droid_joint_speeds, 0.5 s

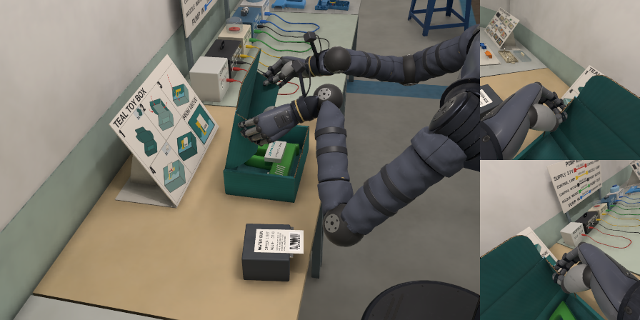R joints 48 25 -52 109 1 -77 124, 645 -60 237, 62 58 -52, 69 -73 2, 1, tips 17 41 123, 22 59 127, 4 55 127, -12 48 121, -27 50 109. L joints 34 20 -41 121 -23 -104 125, 585 167 237, 83 -20 -52, -23 -97 0, 1, tips 18 -43 123, 22 -62 127, 3 -57 126, -12 -50 121, -28 -53 109. Torso joints 701. Base. Camera 0 1152 966, 43 -68 -59, -87 -49 -6

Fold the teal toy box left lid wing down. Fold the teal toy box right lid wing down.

[-0.41, 0.23, -0.06, 0.28, -0.39, 0.22, 0.33, 1.00, 0.000, 0.000, 0.000, 0.000, 0.000, 0.000, 0.000, 0.000, 0.000, 0.000, 0.000, 0.000, 0.000, 0.000, 0.000, -0.36, 0.12, -0.25, 0.17, -0.38, 0.12, 0.38, 1.00, 0.000, 0.000, 0.000, 0.000, 0.000, 0.000, 0.000, 0.000, 0.000, 0.000, 0.000, 0.000, 0.000, 0.000, 0.000, 0.001, 0.000, 0.000, 0.000]
